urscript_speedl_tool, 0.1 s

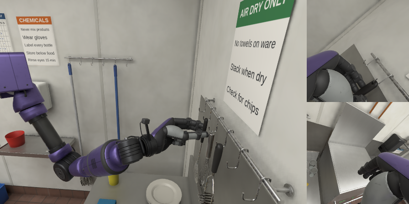R -548 30 220, 0 100 0, 66 0 -75, 168, tips 26 -19 216, 37 182 218, 7 183 219, -22 184 213, -49 181 180. L 228 378 677, 100 3 -7, -7 0 -100, 20, tips 26 -58 218, 41 -104 220, 11 -104 219, -18 -75 98, -39 -73 89. Camera 1825, 1 34 94, 100 -2 0

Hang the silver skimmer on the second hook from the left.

speedl(in_tool([0.000, 0.000, 0.000, 0.00, 0.00, 0.00]), a=5) # right
rq_move(0) # right
set_thumb([0.000, 0.000, 0.000]) # right
set_index([0.000, 0.000, 0.000]) # right
set_middle([0.000, 0.000, 0.000]) # right
set_ring([0.000, 0.000, 0.000]) # right
set_little([0.000, 0.000, 0.000]) # right
speedl(in_tool([-0.003, 0.001, -0.036, 0.00, 0.00, 0.00]), a=5) # left
rq_move(216) # left
set_thumb([0.000, 0.014, 0.001]) # left
set_index([0.000, -0.018, 0.001]) # left
set_middle([0.001, -0.014, 0.002]) # left
set_ring([0.000, 0.000, 0.000]) # left
set_little([0.000, 0.000, 0.000]) # left
